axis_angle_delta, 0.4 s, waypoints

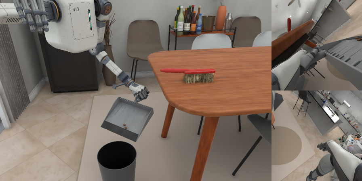R 402 -378 1103, -1 0 -100, 96 -27 -1, 96, tips 15 -12 123, 21 106 124, 4 106 125, -13 107 122, -28 104 102. L 345 199 553, 49 7 -87, -86 20 -47, 0, tips 65 -96 80, 21 -44 80, 5 -45 75, -12 -42 68, -29 -45 67. Camera 1024 -675 1190, -58 68 -44, 77 64 -2

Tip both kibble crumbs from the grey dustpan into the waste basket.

right position: 0.0 0.0 0.0
left position: -0.8 1.5 -3.1; rotation: 1.00 0.10 0.00 1.8; thumb: -0.2 0.0 0.0; index: 0.0 0.0 -0.3; middle: 0.0 -0.1 -0.4; ring: 0.0 0.0 -0.3; little: 0.0 0.0 -0.1
